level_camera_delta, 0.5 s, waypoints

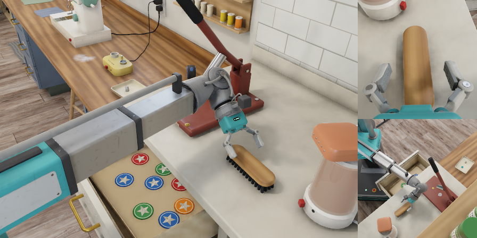R 168 537 608, 40 56 -73, -88 0 -48, 70. Camera 1497, 0 58 81, 100 0 0

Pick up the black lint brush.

R500534504523496513486
